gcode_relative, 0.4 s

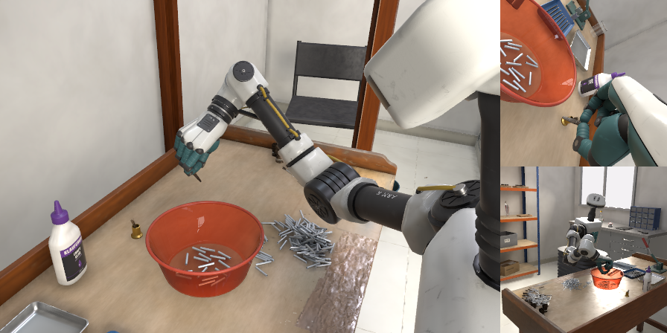R 610 -377 139, 34 15 -93, 3 98 17, 0, tips 18 38 106, 19 52 108, 7 44 68, -10 41 61, -21 40 55. Camera 179 319 600, 34 -81 -48, -92 -40 3

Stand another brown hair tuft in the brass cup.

G91 G1 X62.3 Y58.4 Z-17.0 A-4.7 B-11.1 C15.6 S0.0
